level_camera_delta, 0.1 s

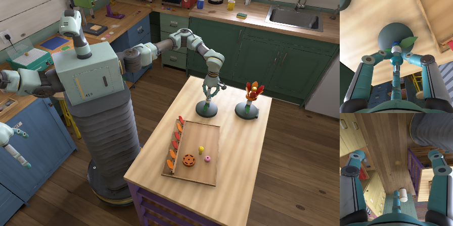R -551 644 409, 0 100 0, 89 0 46, 142, tips 0 -82 147, 71 41 147, -71 41 147. L 235 860 960, -1 100 -1, -36 -2 -93, 23, tips 0 20 146, 16 -9 146, -17 -10 146. Base. Camera 991, 0 73 69, 100 0 0

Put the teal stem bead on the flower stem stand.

R500500500500500500500 L499509499500500500485t500490496i486507493m514507493 B500500500
